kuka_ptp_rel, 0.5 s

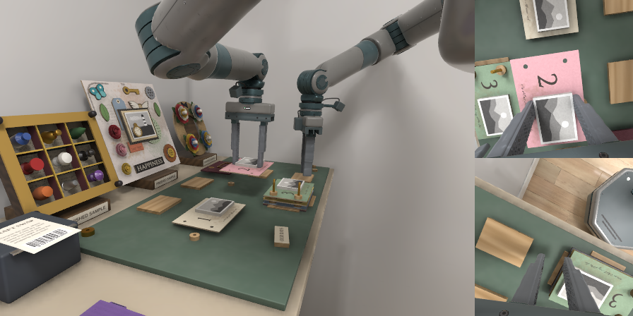R joints 83 48 -116 115 71 -64 29, 499 -266 70, 0 0 -100, -68 74 1, 32. L joints 67 1 -83 76 66 -90 9, 593 -107 103, 1 0 -100, 91 42 1, 63. Torso joints 870. Base. Camera 37 490 295, 69 -69 -22, -70 -71 3

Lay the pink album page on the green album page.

R: PTP_REL {A1 -2.31, A2 5.46, A3 4.61, A4 -11.77, A5 5.77, A6 0.47, A7 25.00}
L: PTP_REL {A1 -2.70, A2 -3.04, A3 -1.91, A4 9.64, A5 -2.05, A6 -3.33, A7 12.16}
L: GRIP(58.3)
